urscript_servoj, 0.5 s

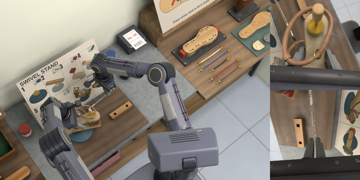R joints 8 64 23 61 -42 76 -70, 580 -177 917, -19 -2 -98, 98 7 -19, 4. L joints -12 61 -5 73 16 59 65, 529 11 926, -22 -45 -86, -90 43 0, 51. Torso joints 589. Base. Camera -161 325 2590, 35 -32 -88, -62 -78 4
servoj([0.1422, 1.1143, 0.3985, 1.0715, -0.7316, 1.3308, -1.2261]) # right
rq_move(245) # right
servoj([-0.2008, 1.0569, -0.0903, 1.2769, 0.2802, 1.0281, 1.1369]) # left
rq_move(137) # left
set_torso([0.589])
set_base([0.000, 0.000, 0.0000])

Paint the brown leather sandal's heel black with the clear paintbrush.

servoj([0.1866, 0.9213, 0.3788, 1.4904, -0.8245, 0.9763, -1.0644]) # right
rq_move(255) # right
servoj([-0.2010, 1.0580, -0.0906, 1.2752, 0.2801, 1.0286, 1.1372]) # left
rq_move(179) # left
set_base([0.000, 0.000, -0.0001])
